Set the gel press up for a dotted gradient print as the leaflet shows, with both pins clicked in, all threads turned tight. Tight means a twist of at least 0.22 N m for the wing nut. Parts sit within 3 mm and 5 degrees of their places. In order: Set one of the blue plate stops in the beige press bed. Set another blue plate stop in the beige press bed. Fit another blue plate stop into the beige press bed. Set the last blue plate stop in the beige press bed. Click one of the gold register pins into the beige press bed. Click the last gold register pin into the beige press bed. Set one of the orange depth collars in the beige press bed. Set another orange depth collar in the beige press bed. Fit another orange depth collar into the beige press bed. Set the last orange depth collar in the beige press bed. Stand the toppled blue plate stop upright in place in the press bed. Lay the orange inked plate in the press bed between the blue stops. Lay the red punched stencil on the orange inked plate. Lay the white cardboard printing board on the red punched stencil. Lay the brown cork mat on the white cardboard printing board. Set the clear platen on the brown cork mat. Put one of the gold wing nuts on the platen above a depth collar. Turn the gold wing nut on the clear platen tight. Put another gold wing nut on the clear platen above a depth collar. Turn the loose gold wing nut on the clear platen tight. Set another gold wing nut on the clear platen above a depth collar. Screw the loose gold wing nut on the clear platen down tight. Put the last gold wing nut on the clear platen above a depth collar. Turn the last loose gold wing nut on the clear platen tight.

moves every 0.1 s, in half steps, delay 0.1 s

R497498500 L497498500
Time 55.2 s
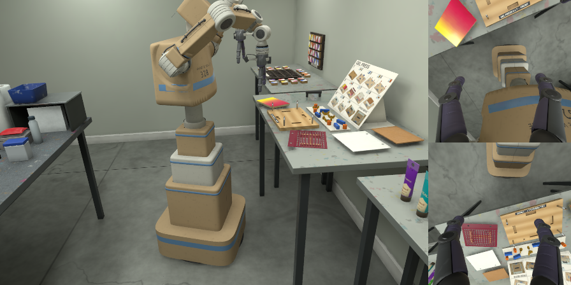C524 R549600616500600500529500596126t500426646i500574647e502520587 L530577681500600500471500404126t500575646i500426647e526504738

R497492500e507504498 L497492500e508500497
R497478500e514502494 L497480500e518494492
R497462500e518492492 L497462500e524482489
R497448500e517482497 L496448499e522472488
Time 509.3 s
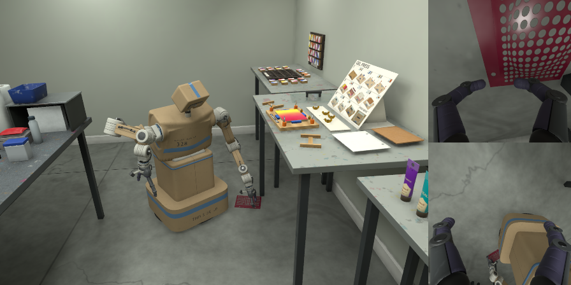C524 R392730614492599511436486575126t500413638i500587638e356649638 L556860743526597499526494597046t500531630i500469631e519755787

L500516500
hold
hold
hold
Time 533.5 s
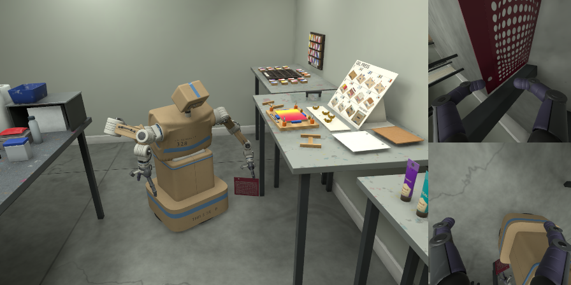C524 R392730614492599511436486575126t500413638i500587638e356649638 L559829784512566426519572567046t500531630i500469631e522731825

L500502506
hold
hold
Li500505499
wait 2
Lt500491506i500505500
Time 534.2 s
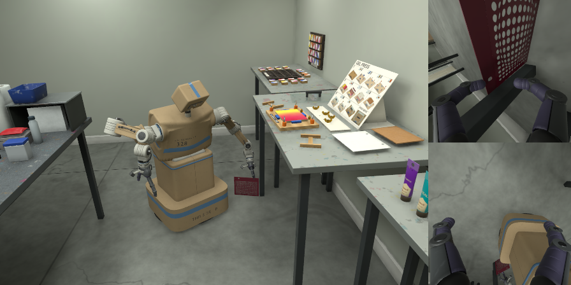C524 R392730614492599511436486575126t500413638i500587638e356649638 L559829785512566425519572567046t500531630i500469630e523732825

Lt500476504
Lt500477504
Lt500474499
Lt500484500
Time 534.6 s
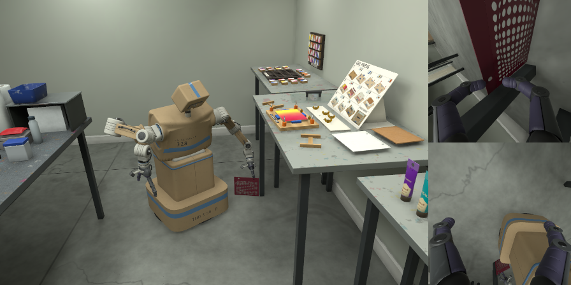C524 R392730614492599511436486575126t500413638i500587638e356649638 L559829785512566425519572567024t500510635i500469630e523731825

Lt500490500
Lt500497501
Lt500500502
Lt500501502
Lt500502503
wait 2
L499502501t500501501
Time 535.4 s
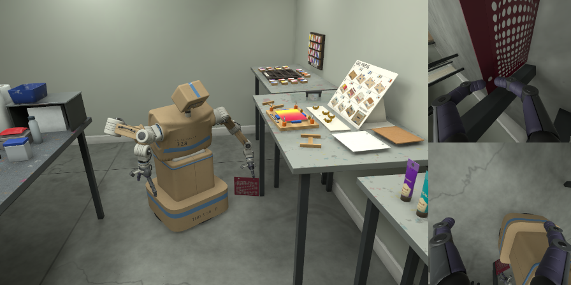C524 R392730614492599511436486575126t500413638i500587638e356649638 L559829785512566425519572567014t500499638i500469630e523731825

L499502504
L500502506
L500502506
hold
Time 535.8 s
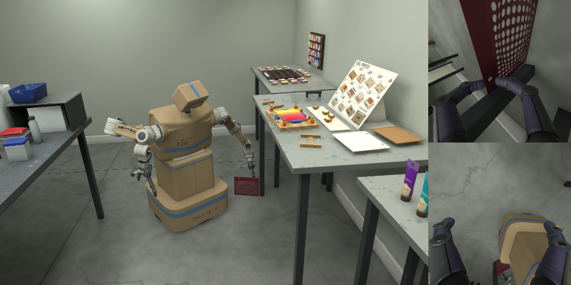C524 R392730614492599511436486575126t500413638i500587638e356649638 L560829786512566425519572567014t500500639i500469630e524731825

hold
Lt500499500
L497502500
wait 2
Li500489506
Li500491512
Li500497513
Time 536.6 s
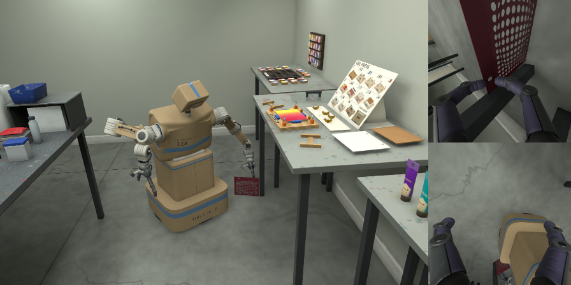C524 R392730614492599511436486575126t500413638i500587638e356649638 L560829787512566425519572567015t500499639i500468631e524732824

Li500504512
Li500508509
Lt500501500i500515504
Lt500503503
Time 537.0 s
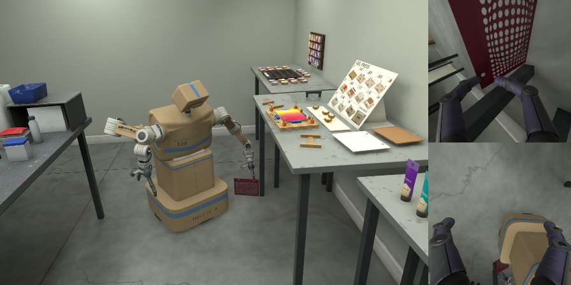C524 R392730614492599511436486575126t500413638i500587638e356649638 L559829787512566425519572566026t500499639i500456647e524732824

Lt500505505
Lt500505505
hold
Li500514499
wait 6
Lt500510500i500497498
Lt500520496i500495498
